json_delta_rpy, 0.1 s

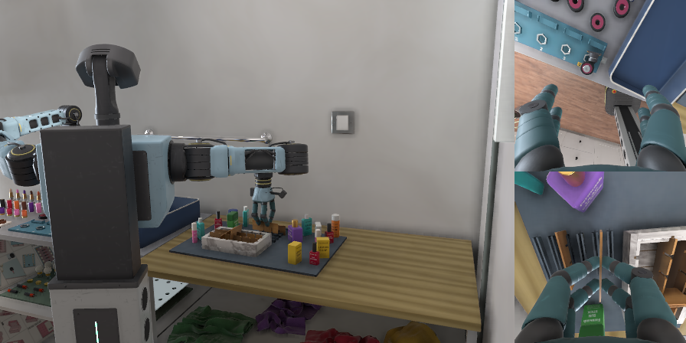R 447 -412 73, 0 0 -100, -87 49 0, 0, tips 19 -6 131, 19 7 131, -19 7 131, -19 -7 130. L 509 285 254, 0 0 -100, 0 -100 0, 112, tips 19 66 131, 19 -66 131, -19 -66 131, -19 66 131. Base. Camera -1180 -402 599, 98 1 -20, 0 -100 -2

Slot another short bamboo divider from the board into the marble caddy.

{"right": {"position": {"x": -10.1, "y": 9.9, "z": 9.5}, "rotation": {"roll": -0.1, "pitch": -0.1, "yaw": -9.5}}}
